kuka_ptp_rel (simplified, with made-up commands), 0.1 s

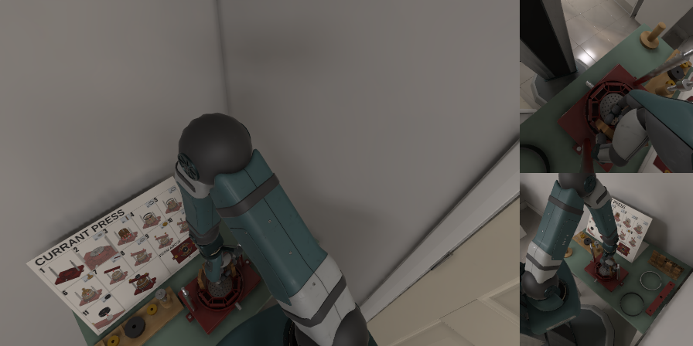R joints -24 38 129 19 -91, 359 99 79, 18 -58 -79, -40 69 -60, 11, tips 17 26 109, 18 60 108, 6 44 66. Torso joints 702. Base. Camera 14 143 874, 64 -26 -72, -38 -93 0

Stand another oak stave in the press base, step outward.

PTP_REL {A1 -0.07, A2 0.00, A3 0.00, A4 0.00, A5 0.08}
GRIP(14.4)
SET_thumb({thumb_x -0.1, thumb_y -1.7, thumb_z -0.2})
SET_index({index_x -0.1, index_y 2.5, index_z 0.0})
